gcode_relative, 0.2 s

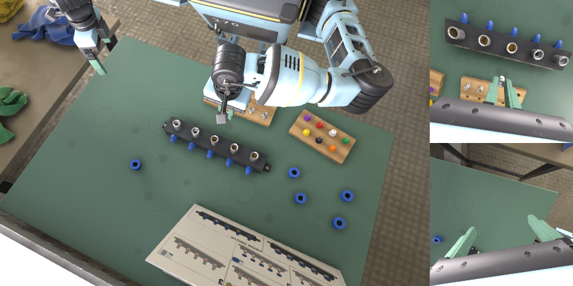R 421 -334 992, 0 0 -100, -93 -37 0, 110. L 475 65 955, 0 0 -100, -9 -100 0, 14. Base. Camera 819 156 1628, -34 -13 -93, -32 95 -1

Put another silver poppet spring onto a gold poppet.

T2 G91 G1 X40.9 Y-8.4 Z6.7 A0.0 B0.0 C0.0 S9.1
